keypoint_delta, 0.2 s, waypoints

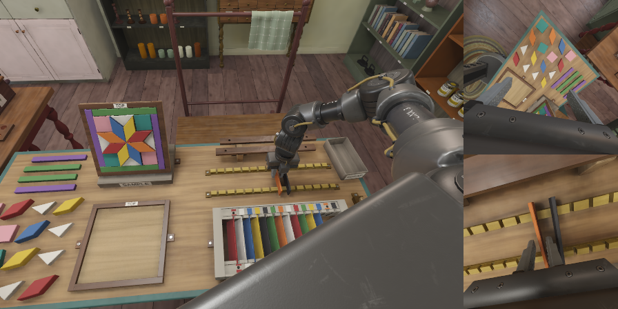R 203 758 477, 0 100 0, 100 0 8, 22. L -683 373 206, 2 100 -1, -55 2 83, 110. Camera 803, 2 80 60, 100 -3 0

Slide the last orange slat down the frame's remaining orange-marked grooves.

R500500500522500502479500498 L500502500499500500500500501
